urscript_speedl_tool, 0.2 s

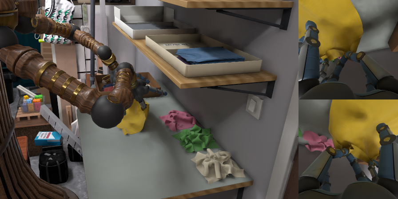R -14 637 1362, 31 82 49, -32 -39 86, 0, tips 0 -14 178, 116 0 177, 0 5 174, -129 0 171. L -75 629 1486, 57 82 -6, -45 37 81, 0, tips 0 2 177, 124 0 174, 0 -15 176, -116 0 177. Camera 1552, 1 41 91, 100 -3 0

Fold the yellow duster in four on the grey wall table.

speedl(in_tool([0.036, -0.001, -0.018, 0.01, 0.15, 0.01]), a=5) # right
rq_move(255) # right
set_thumb([0.000, 0.000, 0.000]) # right
set_index([0.000, 0.000, 0.000]) # right
set_middle([0.000, 0.000, 0.000]) # right
set_ring([0.000, 0.000, 0.000]) # right
speedl(in_tool([0.040, 0.007, -0.024, -0.03, 0.13, -0.05]), a=5) # left
rq_move(255) # left
set_thumb([0.000, 0.000, 0.000]) # left
set_index([0.000, 0.000, 0.000]) # left
set_middle([0.000, 0.000, 0.000]) # left
set_ring([0.000, 0.000, 0.000]) # left
